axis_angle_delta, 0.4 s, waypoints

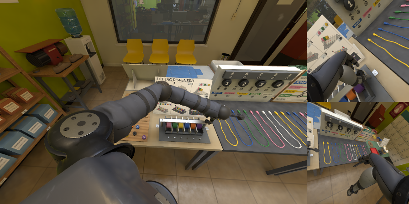R 533 -258 504, 0 0 -100, 100 0 0, 96, tips 15 -12 123, 21 106 124, 4 106 125, -13 107 122, -28 104 102. L 656 89 100, 0 -1 -100, -86 -51 0, 23, tips 22 -19 125, 15 -70 126, 6 -44 74, -10 -40 66, -21 -39 59. Base. Head 46 45. Camera 107 55 681, 49 51 -71, 72 -70 0

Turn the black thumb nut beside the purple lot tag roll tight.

right position: 0.0 0.3 0.0; rotation: -0.98 -0.17 -0.03 0.1
left position: -2.1 1.4 0.0; rotation: 0.05 -0.02 1.00 1.8; gripper: 1.6; thumb: -1.1 -0.8 -0.2; index: 0.0 0.0 0.0; middle: 0.0 0.0 0.0; ring: 0.0 0.0 -0.1; little: 0.0 0.0 0.0
base: 0.0 0.0 0.1
head: -0.1 0.0
